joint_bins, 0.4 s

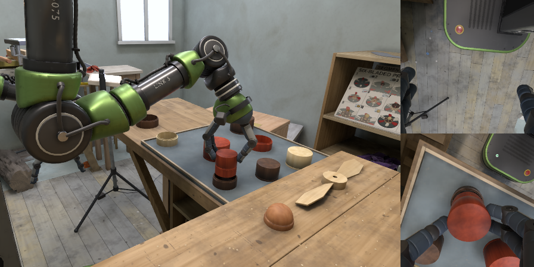R joints -2 -15 127 -33 -90 -127, 387 -270 892, -1 2 -100, -52 85 2, 44, tips 0 -30 143, 12 32 146, -12 31 146. L joints 1 -40 109 0 -108 -1, 101 221 700, 0 0 -100, -100 0 0, 126, tips 0 75 145, 12 -74 147, -12 -74 147. Torso joints 653. Base. Camera -68 -714 1196, 59 72 -37, 78 -62 4

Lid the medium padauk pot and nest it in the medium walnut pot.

132 127 126 133 133 128 59 128 128 128 128 128 128 128 128 128 128 128 128 128 128 128 255 128 128 128 128 128 128 128 128 128 128 128 128 128
